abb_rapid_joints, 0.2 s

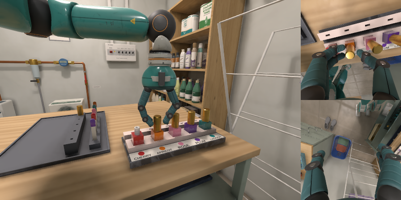R joints 156 -13 116 111 50 98 27, 329 -270 377, 0 0 -100, 0 100 0, 126, tips 0 -75 146, 12 74 147, -12 74 147. L joints 76 77 -66 110 -88 85 11, 426 291 95, -1 1 -100, 77 -63 -1, 28, tips 0 23 145, 12 -22 147, -12 -22 146. Torso joints 482. Base. Head 45 14. Camera 174 66 237, 68 69 -25, 71 -70 0
T_ROB_R: MoveAbsJ [156.1,-13.5,116.0,111.5,49.6,98.3,26.5], vmax, fine, tool0;
T_ROB_R: g_MoveTo 126.1;
T_ROB_R: Set_thumb [0.0,-74.9,145.6];
T_ROB_R: Set_index [11.5,73.7,146.7];
T_ROB_R: Set_middle [-11.5,73.7,146.7];
T_ROB_L: MoveAbsJ [75.7,76.5,-66.3,110.4,-88.3,85.2,11.4], vmax, fine, tool0;
T_ROB_L: g_MoveTo 27.7;
T_ROB_L: Set_thumb [0.0,23.1,145.4];
T_ROB_L: Set_index [11.5,-21.7,146.6];
T_ROB_L: Set_middle [-11.5,-21.8,146.3];
Set_torso [481.8];
Set_base [0.0,0.0,0.0];
Set_head [45.4,14.3];

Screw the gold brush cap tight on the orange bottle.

T_ROB_R: MoveAbsJ [155.5,-13.5,116.3,111.3,49.8,98.2,26.7], vmax, fine, tool0;
T_ROB_R: Set_index [11.5,73.6,146.8];
T_ROB_R: Set_middle [-11.5,73.6,146.8];
T_ROB_L: MoveAbsJ [75.8,76.3,-67.4,110.0,-88.5,84.6,38.8], vmax, fine, tool0;
T_ROB_L: g_MoveTo 27.5;
T_ROB_L: Set_thumb [0.0,22.3,145.4];
T_ROB_L: Set_index [11.5,-20.9,146.6];
T_ROB_L: Set_middle [-11.5,-21.0,146.3];
Set_torso [483.5];
Set_base [-0.1,0.1,0.0];
Set_head [45.2,14.3];
